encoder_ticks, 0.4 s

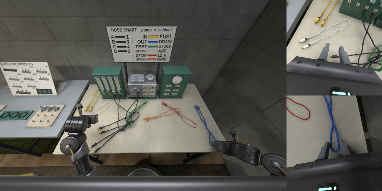R joints -34 44 21 117 -50 -38 68, 329 -485 24, 50 0 -86, 2 -100 0, 33. L joints -1 -10 26 134 -31 -90 11, 452 342 139, 61 18 -77, 18 -98 -8, 31. Torso joints 873. Base. Head 0 48. Camera 129 0 717, 67 0 -74, 0 -100 0
1663,2544,2283,3385,1480,1614,2817,33,2035,1938,2340,3574,1694,1026,2171,31,873,0,0,2048,2049,2595

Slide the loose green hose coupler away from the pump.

1664,2550,2285,3390,1473,1614,2830,33,2035,1938,2340,3574,1693,1026,2172,31,873,0,0,2048,2049,2594
